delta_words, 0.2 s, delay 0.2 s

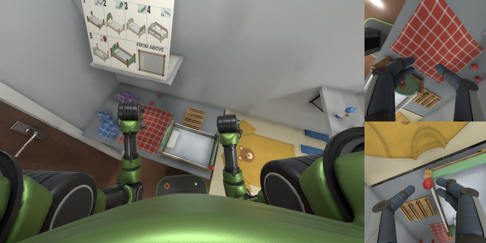R 226 700 306, 1 100 1, -56 1 -83, 43, tips 0 -30 145, 12 30 147, -12 29 146. L -232 673 354, 0 100 0, -27 0 96, 42, tips 0 30 145, 12 -29 147, -12 -29 147. Base. Camera 844, 0 88 47, 100 0 0

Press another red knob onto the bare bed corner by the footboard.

R up 7 tipaway 0 close 1t500500500i500500500m500500500 L right 0 open 1t500500500i500500500m500500500
